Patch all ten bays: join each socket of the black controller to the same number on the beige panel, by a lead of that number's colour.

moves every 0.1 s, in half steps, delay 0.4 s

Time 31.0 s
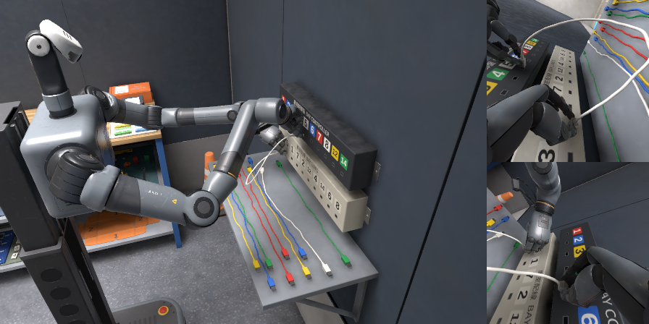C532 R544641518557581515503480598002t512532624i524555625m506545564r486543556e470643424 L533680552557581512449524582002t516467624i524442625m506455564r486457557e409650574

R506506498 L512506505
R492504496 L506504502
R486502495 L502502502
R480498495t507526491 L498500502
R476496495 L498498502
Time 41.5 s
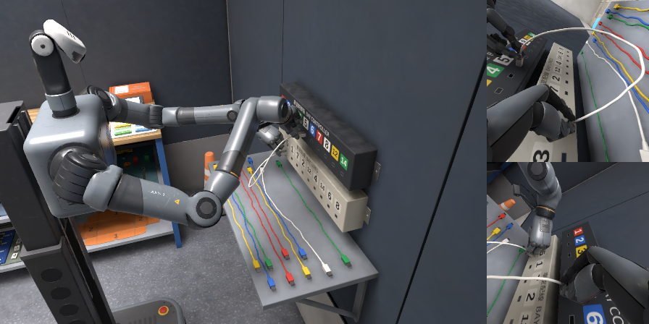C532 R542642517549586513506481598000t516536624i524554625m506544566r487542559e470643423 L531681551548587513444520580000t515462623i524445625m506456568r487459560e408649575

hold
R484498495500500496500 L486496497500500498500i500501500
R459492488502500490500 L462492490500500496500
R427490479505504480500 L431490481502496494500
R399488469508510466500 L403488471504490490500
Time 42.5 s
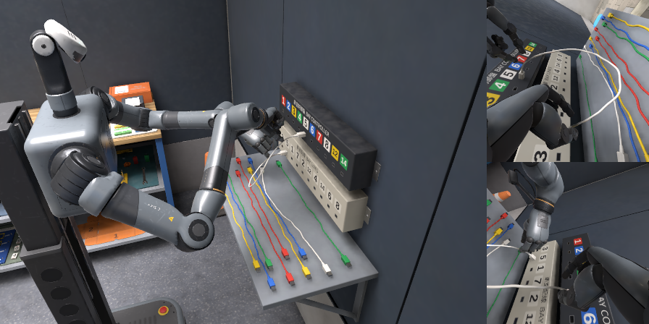C532 R525640512565575514507476597011t517527623i525565625m506544575r487540566e464653415 L514679547552584517441521578010t517473623i525435625m506456575r487460566e394653579

R524556419500550508500 L420512504504452500500
R526554421500550508500 L427520525504452502500
R528554421500548506500 L440530547504452502500
R530556419500548506500 L457536564504452502500
R530556419500550506500 L475538573504452502500
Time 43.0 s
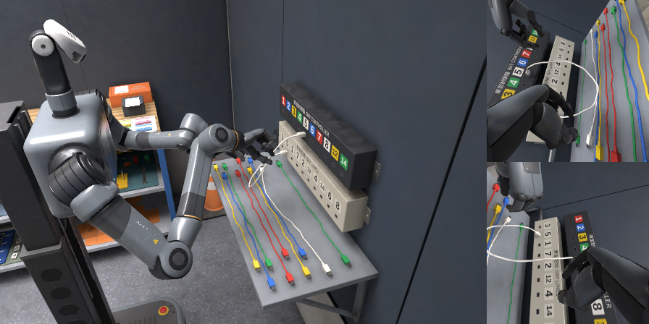C532 R520650491568572489542473586011t517527623i525565625m506544575r487540566e450667406 L490679542542582539415521549010t517473624i525435625m506456575r487460566e372669568

R530556419500548506500 L492538576504452502500
R530556419500548506500 L508540576504452502500
R532560425500548506500 L531536572504452502500
R535568432500548506500 L555530561504452502500
R539578446500548506500 L576524546504452500500
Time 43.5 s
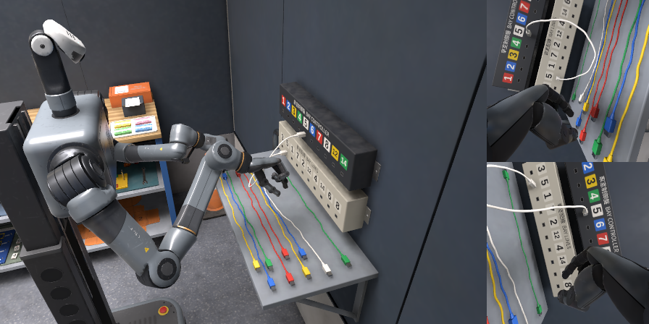C532 R526665468553576462577475558011t517527623i525565625m506544575r487540566e442672404 L476687557520581555402519508010t517473624i525435625m506456575r487460566e361675557

R542586460500548504500 L589520534504452500500
R539584476500540504500 L587516524504460500500
R532576492500530502500 L579514520502470500500
R522558501500518500500 L559512515502480500500
R514536505500510500500 L538510510500490500500
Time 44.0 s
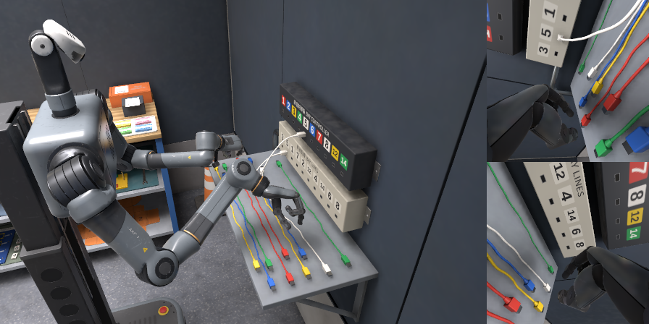C532 R535683449527579444596480518011t517527623i525565625m506544575r487540566e440674407 L488695574493580560408518465010t517473624i525435625m506456575r487460566e379679549

R506518502 L520506505500496500500
hold
R500500500500500500500
hold
hold
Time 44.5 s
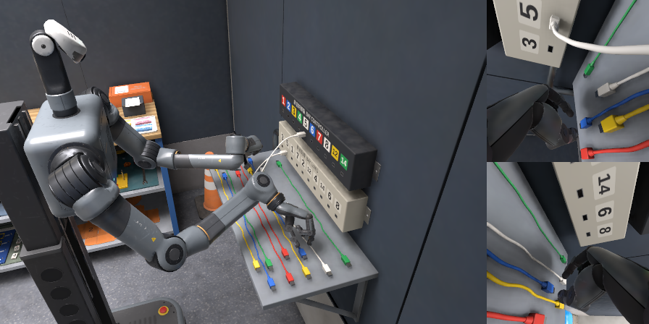C532 R541699448513579440598482497011t517527623i525565625m506544575r487540566e444672417 L504699578479579558418518446010t517473624i525435625m506456575r487460566e404674544

R496512504498498500500e500500494 L500512496500506498500
R494524508 L500524492500512496500
R496528504498498498500 L498528494
R498526502 L498526500
R500522500500500500500 L500522500
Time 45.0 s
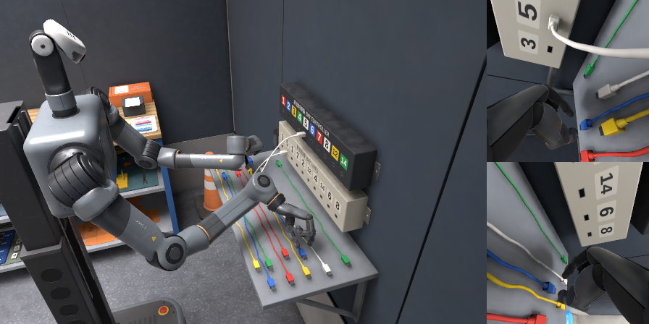C532 R541700448513579440598482497011t517527623i525565625m506544575r487540566e445672418 L504699578480579558418518446010t517473624i525435625m506456575r487460566e405674544

R500514500 L502514500
R500506500 L500506500
hold
hold
hold
